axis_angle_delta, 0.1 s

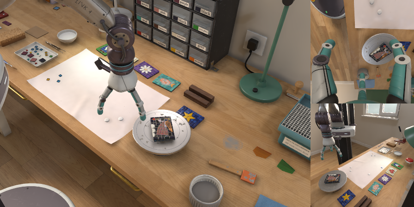R 468 30 936, 0 0 -100, 96 28 0, 119, tips 0 -67 123, 58 34 123, -58 33 123. Camera 494 -616 1561, 7 72 -69, 100 -7 2

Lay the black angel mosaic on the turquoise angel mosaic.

done
